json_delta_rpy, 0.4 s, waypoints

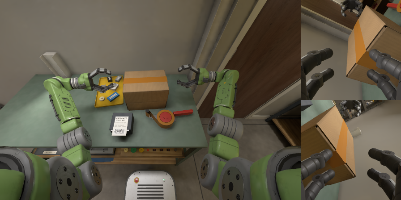R 608 -171 1093, 17 98 -11, 42 3 91, 55, tips 19 -36 147, 18 35 147, -18 35 146, -18 -35 146. L 578 227 1094, 31 -94 -11, -42 -3 -91, 55, tips 18 35 147, 18 -36 147, -18 -36 146, -18 35 147. Base. Head 0 52. Camera 109 0 1510, 61 0 -79, 0 -100 0

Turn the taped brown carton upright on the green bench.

{"right": {"position": {"x": 0.6, "y": 0.1, "z": -27.7}, "thumb": {"thumb_x": 0.0, "thumb_y": -0.3, "thumb_z": -0.4}, "index": {"index_x": 0.0, "index_y": -0.2, "index_z": -0.1}, "middle": {"middle_x": 0.0, "middle_y": -0.3, "middle_z": 0.4}, "ring": {"ring_x": 0.0, "ring_y": 0.3, "ring_z": 0.4}}, "left": {"position": {"x": -0.4, "y": -0.2, "z": -28.0}, "rotation": {"roll": 0.0, "pitch": 0.1, "yaw": 0.0}, "grip": 0.43, "index": {"index_x": 0.0, "index_y": 0.3, "index_z": 0.2}, "middle": {"middle_x": 0.0, "middle_y": 0.4, "middle_z": 0.6}, "ring": {"ring_x": 0.0, "ring_y": 0.3, "ring_z": 0.0}}, "base": {"forward": -0.1, "left": 0.1, "turn_left": 0.0}, "head": {"pan": -0.2, "tilt": -0.1}}
